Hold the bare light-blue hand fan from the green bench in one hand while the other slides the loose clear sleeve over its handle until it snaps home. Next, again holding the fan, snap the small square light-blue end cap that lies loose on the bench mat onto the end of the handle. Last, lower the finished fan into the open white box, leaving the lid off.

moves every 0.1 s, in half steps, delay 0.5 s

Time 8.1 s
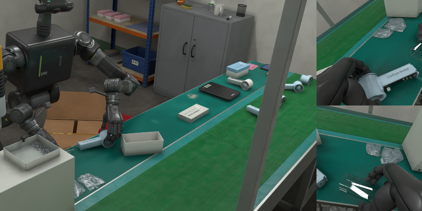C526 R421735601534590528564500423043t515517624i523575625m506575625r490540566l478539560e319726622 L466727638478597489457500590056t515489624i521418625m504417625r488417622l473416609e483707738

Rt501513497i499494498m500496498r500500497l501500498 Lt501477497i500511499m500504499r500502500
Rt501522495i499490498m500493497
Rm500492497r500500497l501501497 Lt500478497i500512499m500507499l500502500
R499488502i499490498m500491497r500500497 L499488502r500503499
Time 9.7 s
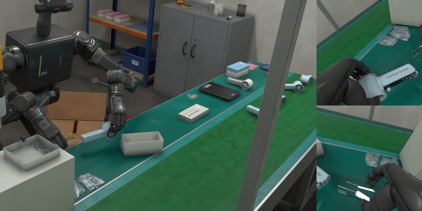C526 R427719599530592526566500425035t515521624i524570626m507571625r490541558l478541553e334721607 L471714634477597488453500588051t516486624i520421625m504421625r487421621l473424609e487700732

hold
hold
hold
hold
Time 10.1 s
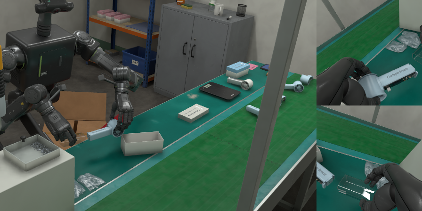C526 R436710595523595523569501428035t515521624i524570626m507571625r490541557l478542551e350715599 L478708629476596485448500586051t516486624i520421625m504421625r487421621l473424609e488696728

R506502502502500497500
R512504501504498495500 Lt499479497
R514506501505496494500
R513506500505496494500
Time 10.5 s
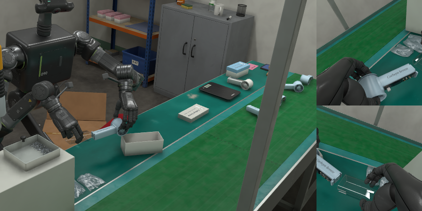C526 R440709596522595522570501429035t515521624i524570626m507571625r490542556l478542551e353715598 L481705628475596484446500584051t516486624i520420625m504421625r487421621l473424609e488695727

R512504501504498495500
R511498506
R508496509
R507496508
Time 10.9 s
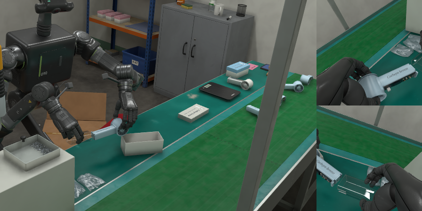C526 R442709596524594524571500429035t515521624i524570626m507571625r490542556l478542551e353716599 L481705628476596484446500584051t515486624i520421625m504421625r487421621l473424609e488695727

R501500508
R497504510
R493510512501502498500
R492512514502504497500
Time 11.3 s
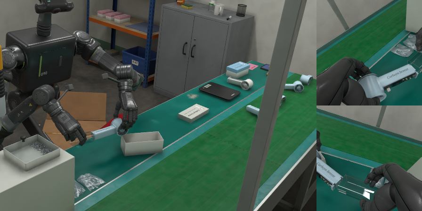C526 R444710596526593527572500430035t515521624i524570626m507571625r489542556l478542551e354716600 L481705628476596484446500584051t515487625i520421625m504421625r487421621l473424609e488695727

R491512515506510492500
R493510515510516487500
R495510514512520484500
R497508513514520485500
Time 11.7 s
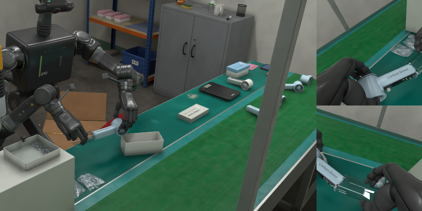C526 R444711597526593526572500430035t515521624i524570626m507571625r489542556l478542551e353717601 L481706628476596484446500584051t515487625i520421625m504421625r487421621l473424609e488695727

R500506513513518487500
R503504512510516487500
R505500509
R505496506 Lt501478496m500506499
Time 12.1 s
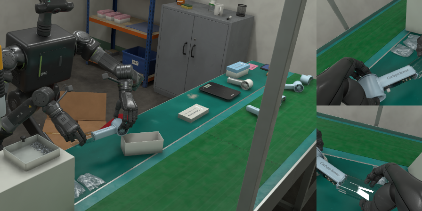C526 R443714600534590529566499425035t516521624i524570626m507571625r489542556l478542551e349722606 L481706628476596485446500584051t514487625i520421625m504421625r487421621l473424609e488695727

hold
hold
hold
R491498495
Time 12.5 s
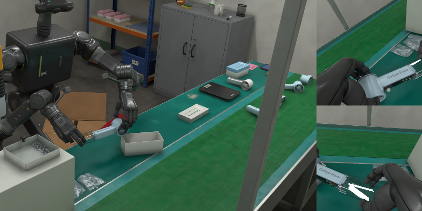C526 R444715602546583531556500417035t516521624i524570626m507571625r489542556l478542551e348726612 L481706628476596484446500584051t514487625i520421625m504421625r487421621l473424609e488695727

R480500490
R478498486499498502500
R482494484496494505500
R495486484493486509500
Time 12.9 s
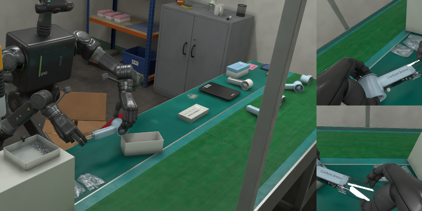C526 R445715603546583531556500417035t515521624i524570626m507571625r489542556l478542551e348726612 L481705628476596484446500584051t514486624i520421625m503421625r487421621l473424609e488695727

R502478484489480517500
R507474485488476519500
R505474484488476519500
R503482490491484511500
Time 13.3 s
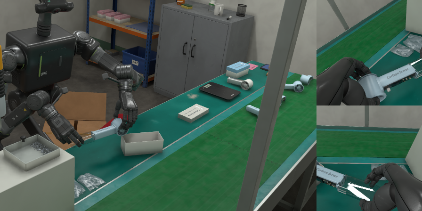C526 R441715600544584531557500418035t515521624i524570626m507571625r489542556l478542551e345725610 L481705628476596484446500584051t514486624i520421625m503421625r487421621l473424609e488695727

hold
hold
hold
hold
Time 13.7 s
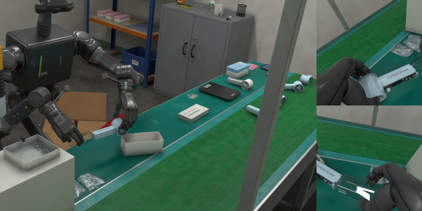C526 R442711595528591529570502429035t515521624i524570626m507571625r489542556l478542551e350718601 L481706628476596484446500584051t514486624i520421625m503421625r487421621l473424609e488695727

R505498504500500503500
R511498506502500507500
R514498508t503520495i498489497m499492498r500501499
R513498510500500503500
